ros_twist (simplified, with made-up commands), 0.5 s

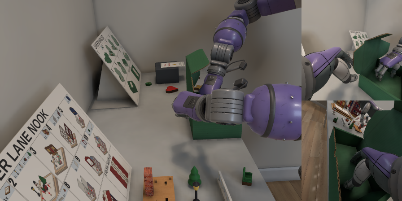R 515 -64 797, 1 1 -100, 60 80 1, 69, tips 15 4 124, 24 89 126, 7 89 125, -10 40 66. L 609 120 900, -15 -66 -73, -81 50 -29, 29, tips 15 -25 124, 24 -69 125, 7 -69 125, -10 -40 67. Base. Camera 707 864 1273, 2 -92 -40, -100 1 -7

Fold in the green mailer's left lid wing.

right_twist: {linear: {x: 0.000, y: 0.000, z: 0.000}, angular: {x: 0.00, y: 0.00, z: 0.00}}
right_gripper: {position: 0.068}
right_thumb: {thumb_x: 0.000, thumb_y: 0.000, thumb_z: 0.000}
right_index: {index_x: 0.000, index_y: 0.000, index_z: 0.000}
right_middle: {middle_x: 0.000, middle_y: 0.000, middle_z: 0.000}
right_ring: {ring_x: 0.000, ring_y: 0.000, ring_z: 0.000}
left_twist: {linear: {x: -0.081, y: 0.000, z: -0.014}, angular: {x: -0.13, y: -0.30, z: 0.01}}
left_gripper: {position: 0.028}
left_thumb: {thumb_x: 0.000, thumb_y: 0.000, thumb_z: 0.000}
left_index: {index_x: 0.000, index_y: 0.000, index_z: 0.000}
left_middle: {middle_x: 0.000, middle_y: 0.000, middle_z: 0.000}
left_ring: {ring_x: 0.000, ring_y: 0.000, ring_z: 0.000}
cmd_vel: {linear: {x: 0.000, y: 0.000}, angular: {z: 0.000}}
